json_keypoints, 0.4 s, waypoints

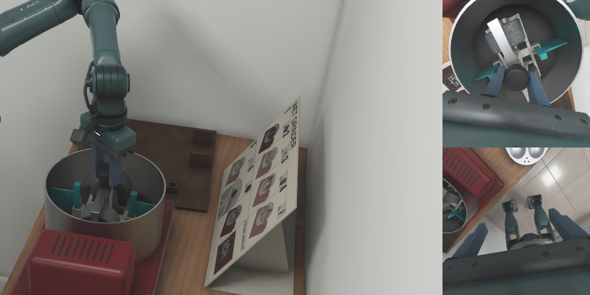R 347 19 1169, 0 -1 -100, 0 -100 1, 110. L 381 318 1009, 0 0 -100, -99 13 0, 39. Base. Camera 1137 -524 1907, -42 70 -58, 80 58 12
{"right": {"points": [347.3, 20.4, 1289.0, 347.2, 84.0, 1168.2, 347.2, -46.0, 1169.7]}, "left": {"points": [380.8, 318.4, 1129.3, 352.1, 321.7, 1009.2, 410.2, 314.3, 1009.4]}, "base": [0.0, 0.0, 0.000]}

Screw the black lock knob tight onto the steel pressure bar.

{"right": {"points": [346.9, 21.0, 1289.0, 346.9, 84.6, 1168.2, 346.9, -45.4, 1169.8]}, "left": {"points": [381.8, 320.6, 1129.2, 368.3, 341.9, 1009.3, 393.8, 299.8, 1009.1]}, "base": [-0.1, 0.0, 0.000]}
